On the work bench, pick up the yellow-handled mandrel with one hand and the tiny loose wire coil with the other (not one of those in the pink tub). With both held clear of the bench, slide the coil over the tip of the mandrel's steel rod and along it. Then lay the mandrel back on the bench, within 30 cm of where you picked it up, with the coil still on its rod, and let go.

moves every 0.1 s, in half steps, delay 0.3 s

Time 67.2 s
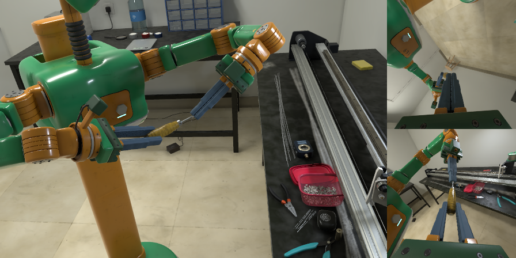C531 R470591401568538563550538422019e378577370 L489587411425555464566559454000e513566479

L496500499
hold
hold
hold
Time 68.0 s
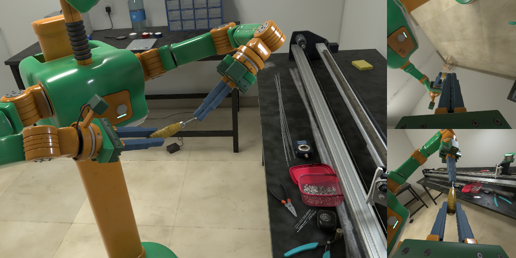C531 R471591400570539560548537421019e378576370 L490588410427557463568557455000e513565478

hold
hold
R502500501500502500500 L496500499501500498500
R505500497498504499500 L499502496499500496500
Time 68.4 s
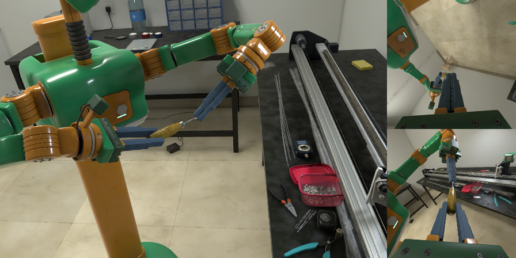C531 R471591400570539560548537421019e378576370 L490588410427557463568557455000e513565478

R507502496498506499500 L502502492500498494500e496490493
R510502495498506499500 L505502491500496494500e496488493
R510502495498506499500 L505502491500496494500
R510502495498506499500 L505502491500496494500
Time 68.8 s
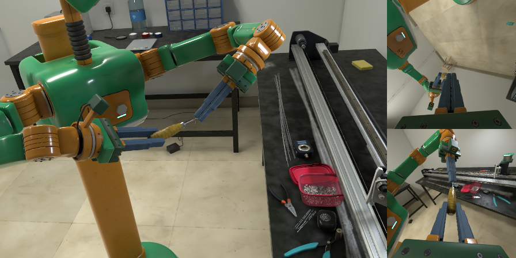C531 R471591399570539559547537420019e378576370 L491588409429559462570556455000e513565477

R507502496498506499500 L504502493500498494500
R507502498498506499500 L502502494499498496500
hold
hold
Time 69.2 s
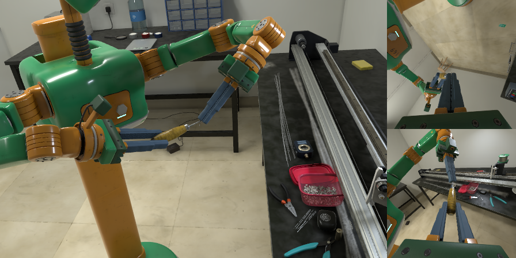C531 R473592398572540556544536418019e379576370 L493588407433563460574552457000e512563476

hold
hold
hold
L493498502
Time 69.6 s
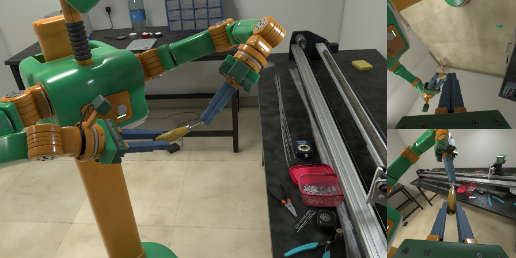C531 R474592398573540555543535417019e379576370 L494589407434564460575551458000e512562476

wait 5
L491498502
hold
hold
R502500501
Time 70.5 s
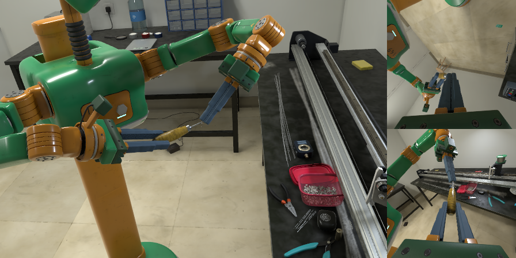C531 R474592398573540555543535417019e379576370 L494588407435564460575550458000e512562476

hold
hold
R504502499 L496500499499500498500
R507502498498506499500 L499502496499500496500
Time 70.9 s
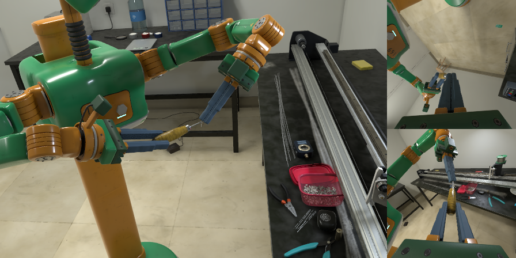C531 R474592398573540555544535417019e379576370 L494588407435564460576550458000e512562476

R510502495498508499500 L502502492499498496500
R510502493498508501500 L505502491500496494500
R512502493498508501500 L505502491500496494500
R512504493496508499500 L505502491498496493500
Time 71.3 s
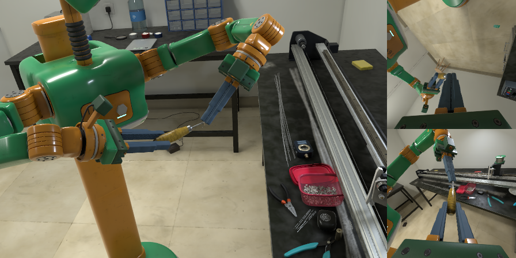C531 R474592397574540554542534416019e379576370 L495588406437566459577548459000e512562476

R510504495496508499500 L504502493498498493500
R507502496 L502502494499498496500
R505502497
R502500499500504500500
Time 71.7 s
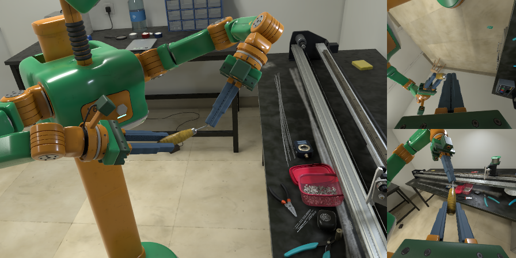C531 R477592396576541550539533414019e380575370 L497589404442569456581544461000e511561475

hold
hold
R500500500498502499500 L493498504499502502500
R499500502498500499500 L490498505496504505500
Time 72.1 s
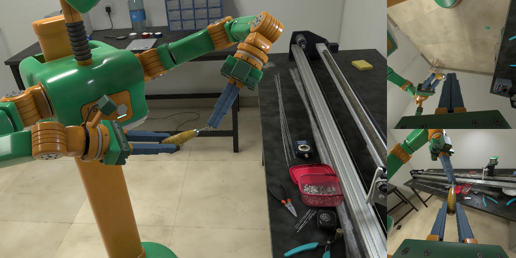C531 R477593395577541549538532413019e380575370 L498589403444570456582542462000e511561475

R498498501496498499500 L488498507494506507500
R498498501494498498500 L488496507494508507500
R497498503494498498500 L487496509493510508500
R495496503 L485496508493508508500
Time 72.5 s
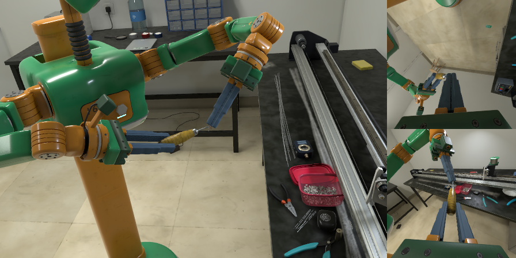C531 R477592395576541550539531413019e380575370 L497589404442568455581543460000e511561475

R497496503496500499500 L488496507494506507500
R498498501496500499500 L488498507496506505500
hold
hold
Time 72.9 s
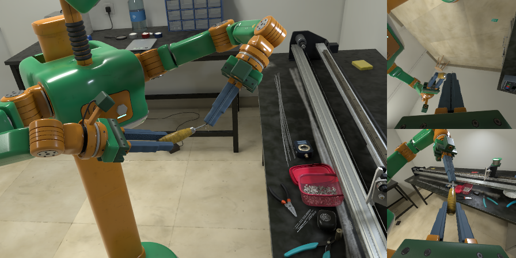C531 R476592396575543550542527414019e380575370 L496588405436562455576545453000e512563477

hold
R500498500498502499500 L491498504497504503500
R498496501 L490498505496506505500
R498496501496500499500 L488496507496508505500
R498496501496498499500 L485496508494508507500
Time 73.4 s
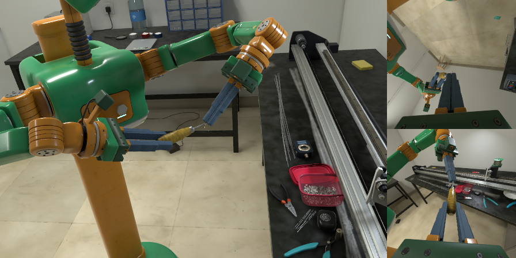C531 R475592396575543551543527414019e380575370 L496588405435561455575545452000e512564477

R498496501496498499500 L485496508494508507500
R497496503495500496500e498490501 L487498509494510507500
R497498503497500497500 L487498509494508507500
R498498501498500499500 L488498507494506505500
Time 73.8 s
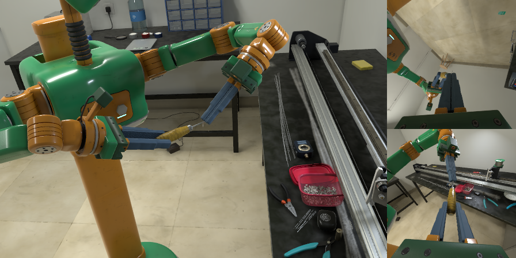C531 R474591397573544552546525414019e380574370 L494588406431557456572546447000e513565477

R500498500498502499500
hold
hold
hold
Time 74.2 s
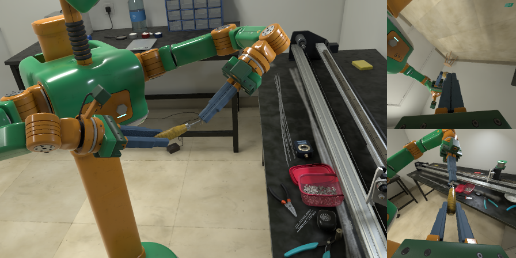C531 R474591397572545552548522415019e379573370 L493587408427553457567546442000e513566478

hold
hold
R498500501500500500500 L498500501500500500500
hold
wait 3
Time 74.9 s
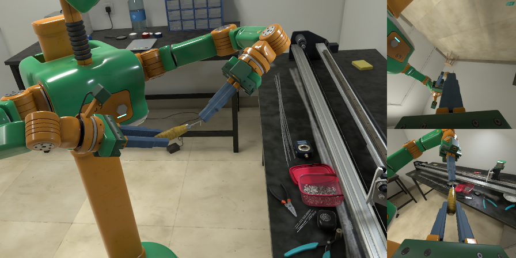C531 R474591397573546551547521414019e379573370 L493587408427553457567546442000e513566477

hold
L496498501
L493498502
hold
L494500500
hold
L496500501
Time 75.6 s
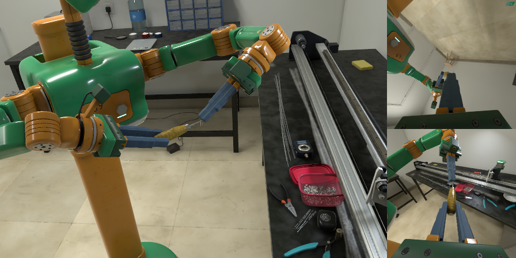C531 R473591397573545552547521414019e379573370 L493587408427553457567546442000e513566478

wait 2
R499502502501500498500
R500504500502498494500 L496500501499502502500
R502506499502496492500 L496500501499502504500
R503506497502496492500 L496500501497502503500
R502506499504496493500 L496500501497502503500
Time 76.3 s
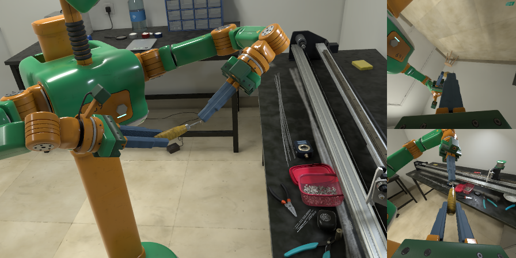C531 R473591397573545552547521415019e379573370 L493587408427553457567546442000e513566478

R502508499505494491500 L496500501499504504500
R502508499503494490500 L496500501499504504500
R502506499502496492500 L496500501499502504500
R502506501502496492500 L496500501499502504500
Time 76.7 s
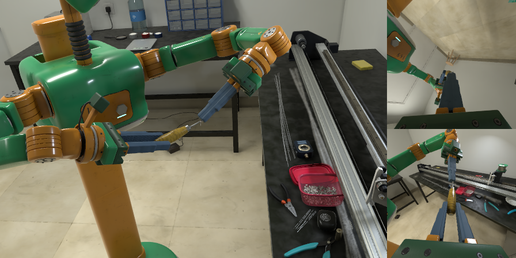C531 R474592396573539556552521417019e380577370 L493587408425550457565547440000e513567477

R502504501502496494500
hold
hold
R499500502
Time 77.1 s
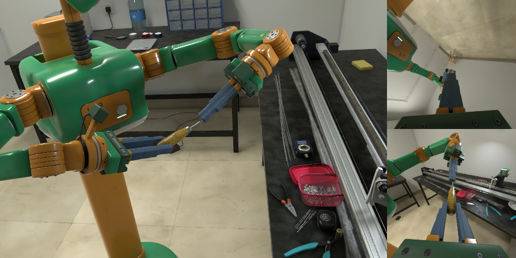C531 R475594395573533560556519420019e381580370 L493587408423548459563548438000e513567476

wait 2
R499502502501500498500 L496502501499502502500
R502504501501498496500
R502506501502496494500 L496500501497502503500
R504506501504496493500 L496500501497502503500
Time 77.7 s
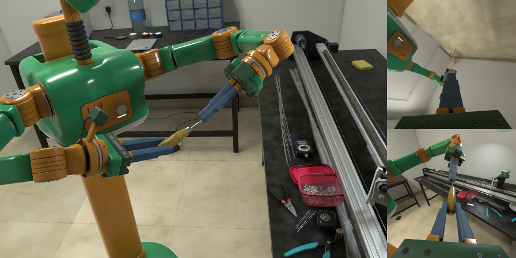C531 R475594395573532561558519421019e381581370 L493587408422547459562548438000e513568475

R504506501505496491500 L496500501499502504500
R504506499503496490500 L494500500499502504500
R504506499502496492500 L494500500497502503500
R504506501502496492500 L496502501497504503500
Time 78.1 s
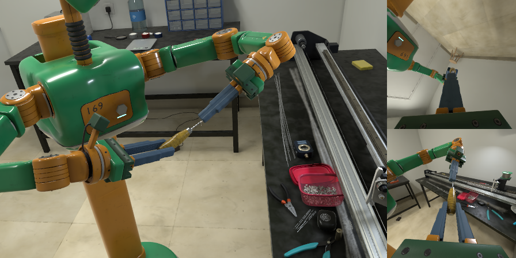C531 R476595395573528563560519422019e382584370 L493587408421545459561548437000e513568475

R504506501502498494500
R502504501502498494500 L494500500499502502500
R501502502 L493500502
R501500504500500500500 L495500503499500502500
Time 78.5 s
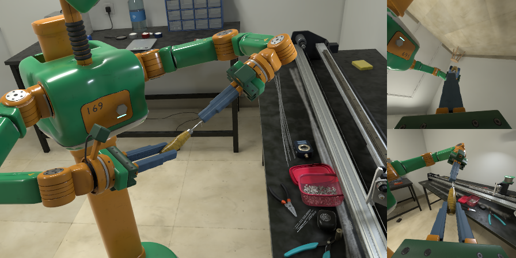C531 R477597394572521567565516425019e385588370 L493587408419543460558549435000e514569474

hold
R499500502
hold
L494500500
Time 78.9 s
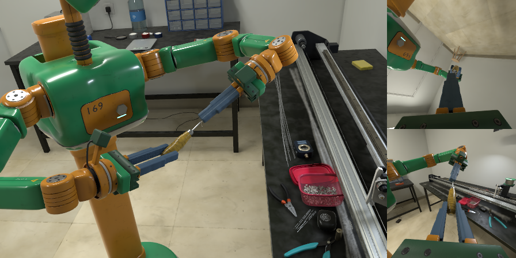C531 R477597394571519568566515426019e385589370 L493587408418542460557549435000e514569474

hold
L493500502
hold
hold
L493500502
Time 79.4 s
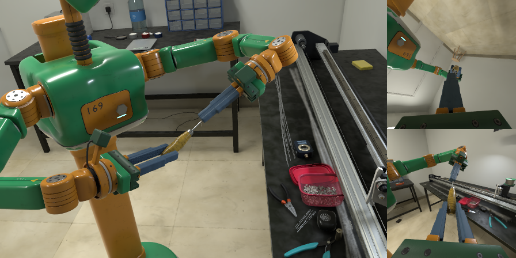C531 R477597394571519568566515427019e385589370 L493587408418542460557550435000e514569474

hold
hold
L493500502
hold
hold
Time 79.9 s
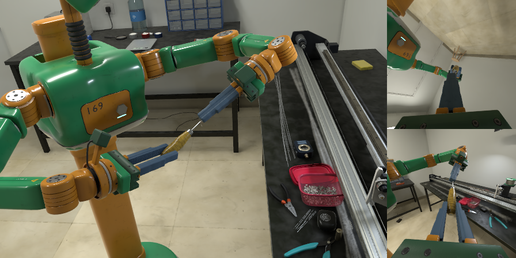C531 R477597394571519568566515427019e386589370 L493587408418542460557550435000e514569475

L493498502
hold
hold
L491500504
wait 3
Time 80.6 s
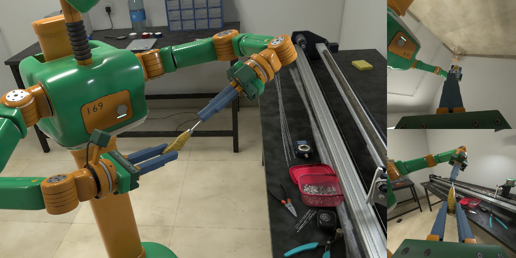C531 R477597394571518568567515427019e386589370 L492587408419542460558549435000e514569475

hold
hold
L493498502
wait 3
R500502500500502500500 L493500502500502500500
R499504502501502496500 L493500502502502499500
R499504504502500494500 L491502502502504499500
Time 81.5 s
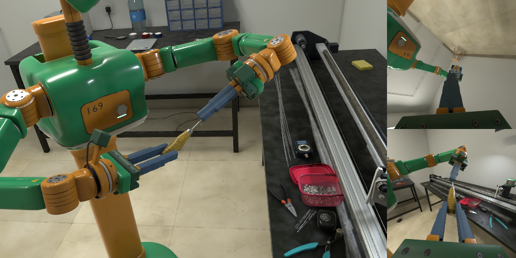C531 R477597395570518569567515427019e386589370 L492586408419542460558549435000e514569475

R496504505500498492500 L491502504502504499500
R496504505500496492500 L491502504503504497500
R496504507503496490500 L490502505503504497500
R498506508503496488500 L490502507503502497500
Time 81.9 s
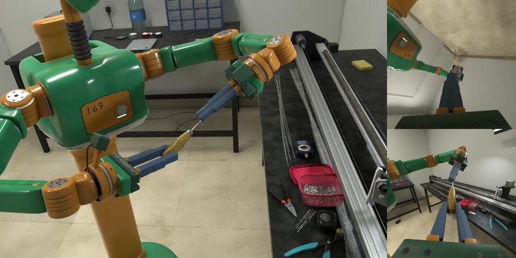C531 R477598395571516569567514427019e385590370 L491587409418543462557550434000e514569475

R496506507501494488500 L488502507503502497500
R496504507501496490500 L488500505503504497500
R498502508500496492500 L490500505502504499500
R498502506500496494500 L491500504502502499500
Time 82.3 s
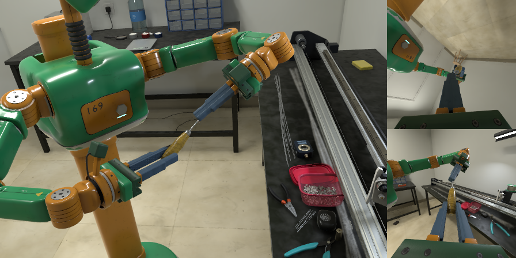C531 R476600395570509571570509429019e386593371 L490587410419546465557550434000e513568474

R498502506502498494500 L493500504502502499500
R498500506501498496500 L493500502
hold
hold
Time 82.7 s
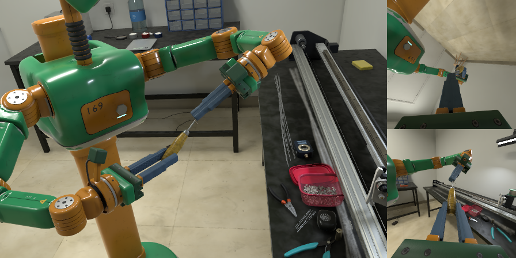C531 R476600396569505572572506431019e387596372 L489587411419549468556550434000e513567474

hold
R494498505499502502500 L494500500498500501500
R491496504496502505500
R489492503495502509500 L491500502497498503500
R486492504495504511500 L489500503497496503500
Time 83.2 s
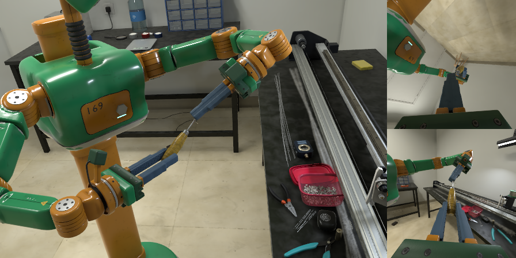C531 R476601396568504573573505431019e387597372 L489587411419549469556551434000e513567474

R484490504495506511500 L491500504497496503500
R485488502495506511500 L491498504497498503500
R485488502494506513500 L491500502497498503500
R485488502494506515500 L491500502496496505500
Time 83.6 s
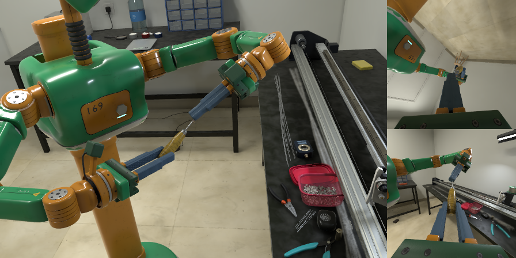C531 R474599397570511571570507429019e384593371 L487587411418546466556551434000e514568476

R484486504494506513500 L491500502496496505500
R484486504495506511500 L491500502497496503500
R486488504497504512500 L491500502497498503500
R488490505497504510500 L491500502497498503500
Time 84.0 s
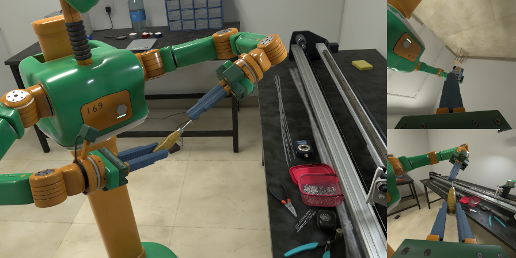C531 R471597397571522566566511425019e379588371 L486587411417542463555551434000e514569479

R491492504496504507500 L494500500498498501500
R493494502496502505500 L494500500498498499500
R495496503
L498500501500500500500
